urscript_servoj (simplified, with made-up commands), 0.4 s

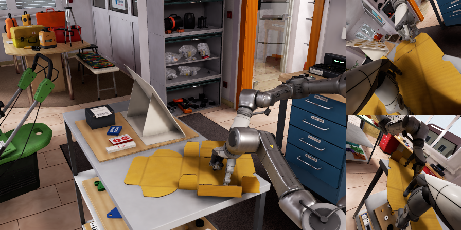R joints 37 63 -41 124 79 -52 -9, 560 -182 11, 7 14 -99, 39 91 15, 21, tips 15 23 123, 17 75 124, 7 47 80, -11 44 71. L joints 52 35 -50 110 54 -69 1, 637 18 14, 18 5 -98, -36 93 -2, 72, tips 9 11 132, 17 -109 135, 7 -47 80, -11 -43 71. Torso joints 663. Base. Camera 664 1046 692, 13 -91 -39, -99 -13 -2
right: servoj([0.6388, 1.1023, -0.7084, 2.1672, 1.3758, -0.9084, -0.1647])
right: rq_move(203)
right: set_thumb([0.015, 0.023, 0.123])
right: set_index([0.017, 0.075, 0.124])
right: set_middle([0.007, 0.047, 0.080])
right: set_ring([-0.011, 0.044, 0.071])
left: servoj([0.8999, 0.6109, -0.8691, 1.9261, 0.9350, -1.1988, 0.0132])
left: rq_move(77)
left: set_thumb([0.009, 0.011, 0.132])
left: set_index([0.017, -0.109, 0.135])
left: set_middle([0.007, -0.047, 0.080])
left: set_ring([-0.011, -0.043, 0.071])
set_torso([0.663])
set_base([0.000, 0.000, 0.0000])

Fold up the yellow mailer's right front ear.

right: servoj([0.7145, 1.0891, -0.6976, 2.2057, 1.3772, -0.9637, -0.0655])
right: rq_move(237)
right: set_thumb([0.016, 0.030, 0.122])
left: servoj([0.8755, 0.6120, -0.8704, 1.9139, 0.9356, -1.1689, -0.0062])
left: rq_move(113)
left: set_thumb([0.010, 0.006, 0.133])
left: set_index([0.019, -0.098, 0.138])
left: set_middle([0.007, -0.046, 0.079])
left: set_ring([-0.011, -0.044, 0.071])
set_torso([0.662])
set_base([0.000, 0.000, 0.0004])
